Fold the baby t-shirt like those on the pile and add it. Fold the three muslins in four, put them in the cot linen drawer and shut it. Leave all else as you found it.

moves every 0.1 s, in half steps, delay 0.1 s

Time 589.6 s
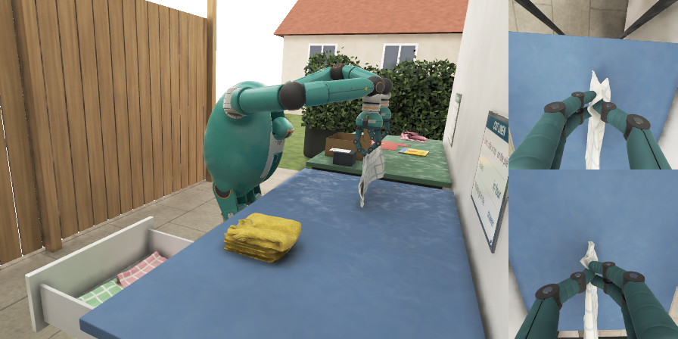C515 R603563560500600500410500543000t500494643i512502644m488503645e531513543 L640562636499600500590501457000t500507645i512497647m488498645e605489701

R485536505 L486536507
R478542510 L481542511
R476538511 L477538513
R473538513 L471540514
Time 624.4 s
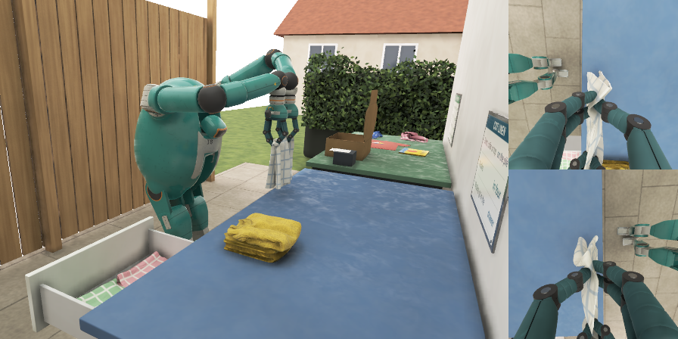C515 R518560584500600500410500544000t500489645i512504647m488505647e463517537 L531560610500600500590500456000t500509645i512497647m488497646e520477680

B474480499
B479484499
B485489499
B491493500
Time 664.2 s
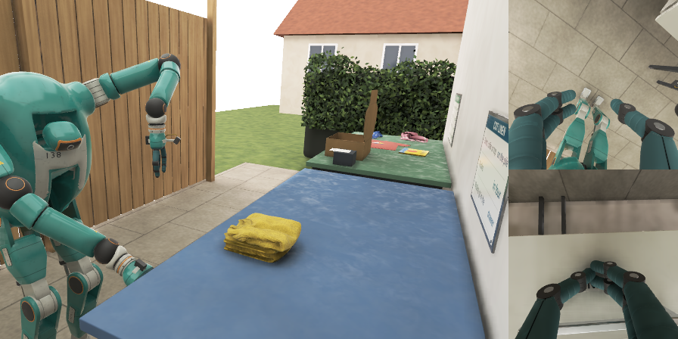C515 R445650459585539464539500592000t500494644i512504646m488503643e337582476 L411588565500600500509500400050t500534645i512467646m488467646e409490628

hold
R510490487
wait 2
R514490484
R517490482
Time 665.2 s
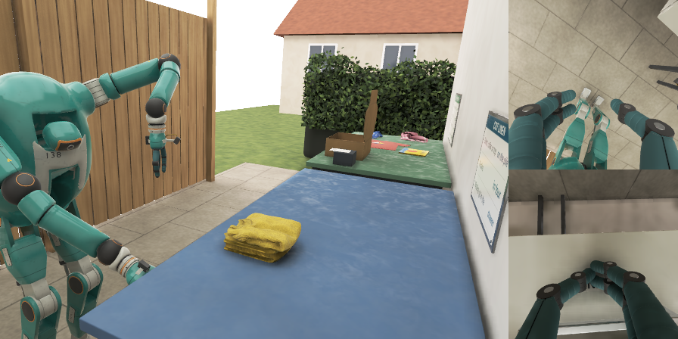C515 R448650458585539464539500592000t500494644i512504646m488502643e340580480 L411588565500600500509500400050t500534645i512467646m488467646e409490628

hold
R514490484
R519488481
R520486479
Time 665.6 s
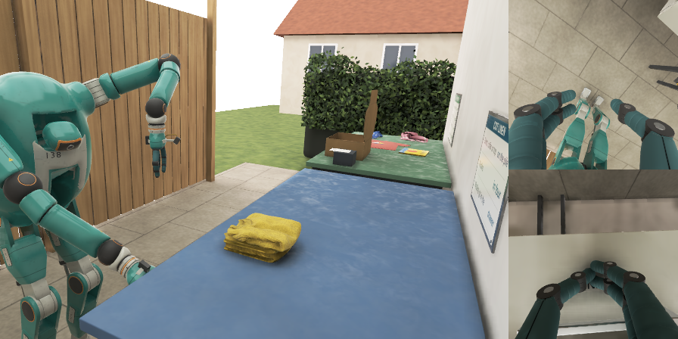C515 R448650458585539464539499592000t500494644i512504646m488501642e341580481 L411588565500600500509500400050t500534645i512467646m488467646e409491628

R520484476t500505498i500497498m500502503e537478560
Rt500514493i500490495m500495500
R503504498501500502500t500521489i500484492m500488498e493502481
Rt500520489m500488498e484506463
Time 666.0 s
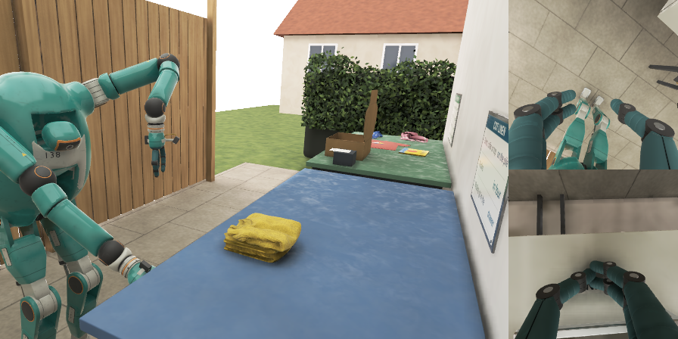C515 R449650458585539464539500592000t500496642i512502645m488500640e344579488 L410588565500600500509500400050t500534645i512467646m488467646e409490629

Re497500488
Rt500519489m500490497e504498500
Re504498500
R506498494500500500500m500489496e504496500
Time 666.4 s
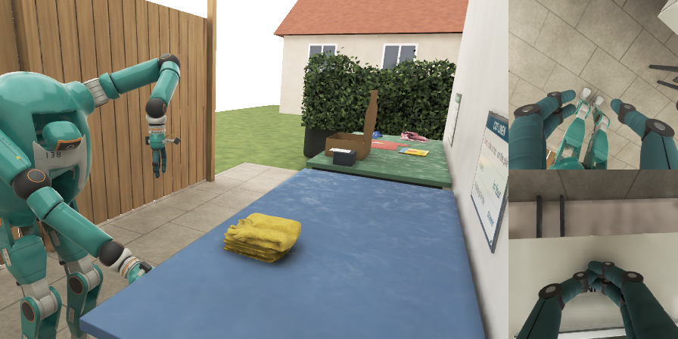C515 R448651458585539464539499592000t500498643i512501645m488498642e343580487 L411588565500600500509500400050t500534645i512467646m488467646e409491628

Ri500487493m500490496
R504498495t500517490i500489494m500492497
R499500498t500502496i500502498m500505501
R493498500t500481502i500519502m500522505
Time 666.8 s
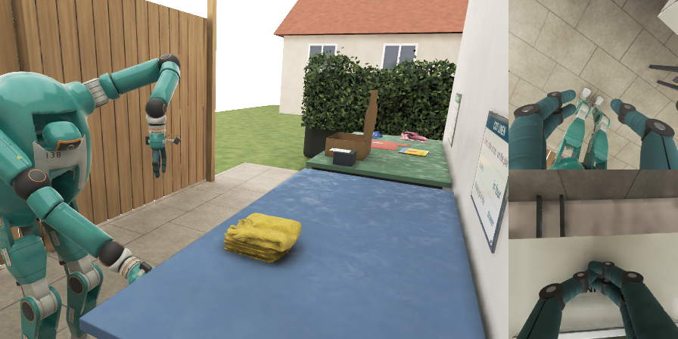C515 R448651458585539464539499592000t500498643i512501645m488498642e343580486 L411588565500600500509500400050t500534645i512467646m488467646e409491628

R484496505t500468502i500526502m500535504e461520449
R475494508i500524503
R468494513500500500500t500481501i500519501m500520501
R464492515t500493500m500508500
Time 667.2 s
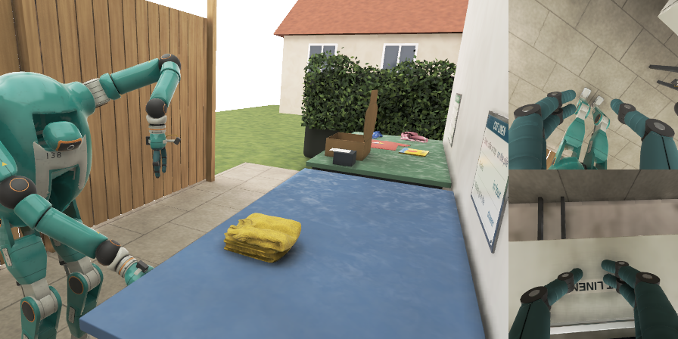C515 R444651460585539464539499592042t500469645i512526647m488530647e333584474 L411588565500600500509500400050t500534645i512467646m488467646e409491628

R459492513499500503500m500502500
R451490511
R442488510502498503500
R437488508502498503500t500501500
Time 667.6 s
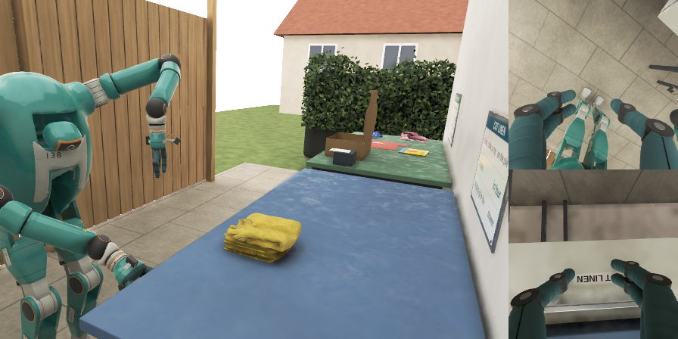C515 R434649463584541464539500592052t500465645i512534647m488534647e322587464 L411588565500600500509500400050t500534645i512467646m488467646e409491628

R436484506
R436484506501500502500i500499499m500499500
R437482504500500504500
R437480504501500506500e453486458
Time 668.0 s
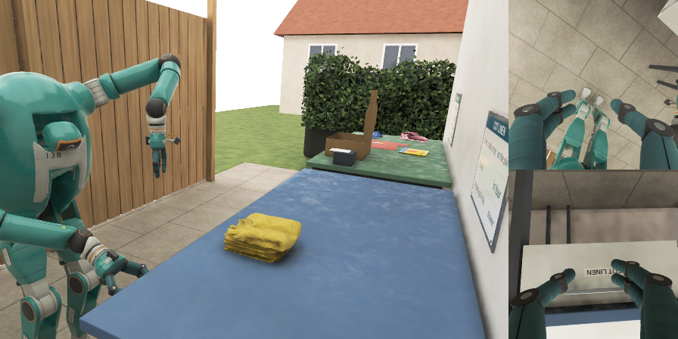C515 R419645464583543465539500592051t500465645i512533647m488534647e309587455 L411588565500600500509500400050t500534645i512467646m488467646e409491628

R437478504501500506500e456482459
R437476504501500506500
R438474503504500507500
R437472501504500507500e447484471
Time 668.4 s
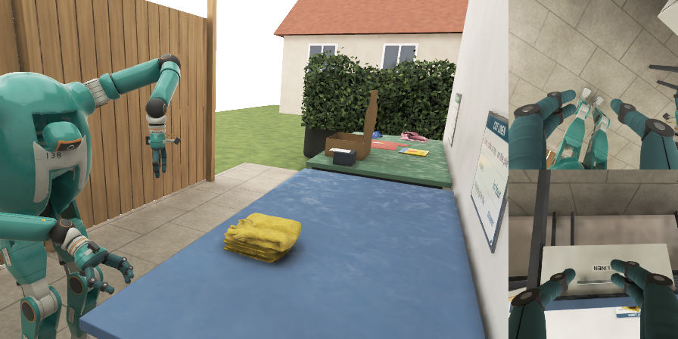C515 R405640465581548466539500592051t500465645i512533646m488533647e299583447 L411588565500600500509500400050t500534645i512467646m488467646e409491629

R438468498502500508500e447480471
R435466498502500508500e452472468
R435464498504500507500
R440466497504500507500
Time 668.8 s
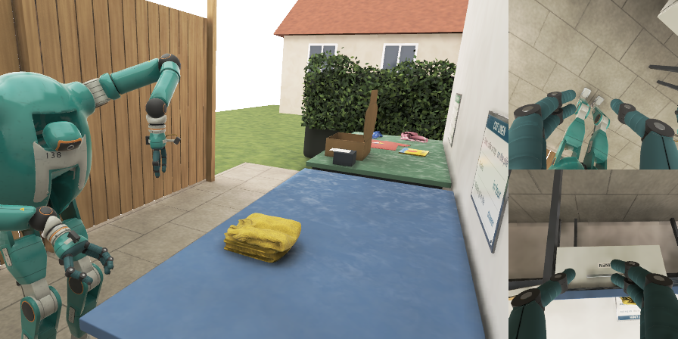C515 R391633465578554468538500592051t500465645i512533646m488533647e288577440 L411588565500600500509500400050t500534645i512467646m488467646e409491628

R450472495501500506500
R467480497500500504500
R485492498
hold
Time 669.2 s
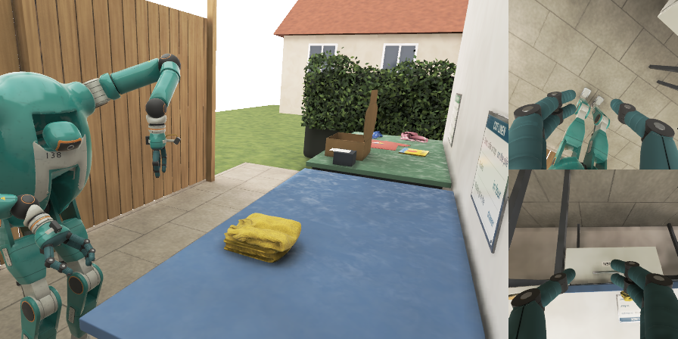C515 R381628464576557468538500592051t500465645i512533646m488533647e282573436 L411588565500600500509500400050t500534645i512467646m488467646e409491628

R500500500
hold
hold
hold
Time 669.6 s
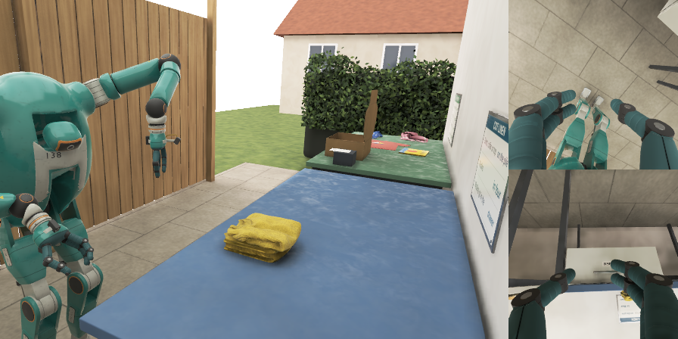C515 R381628464576557468538500592051t500465645i512533646m488533647e282573436 L411588565500600500509500400050t500534645i512467646m488467646e409491628

hold
hold
hold
hold
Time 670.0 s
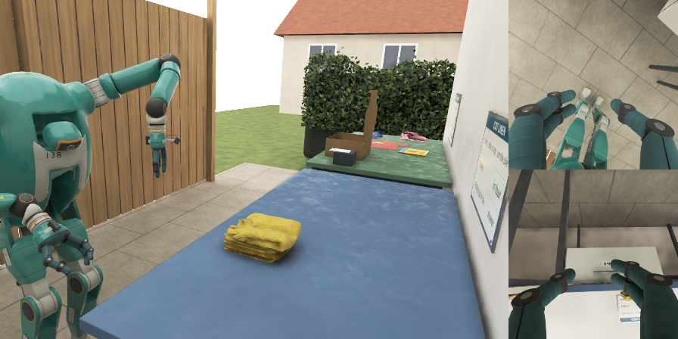C515 R381628464576557468538500592051t500465645i512533646m488533647e282573436 L411588565500600500509500400050t500534645i512467646m488467646e409491628

done
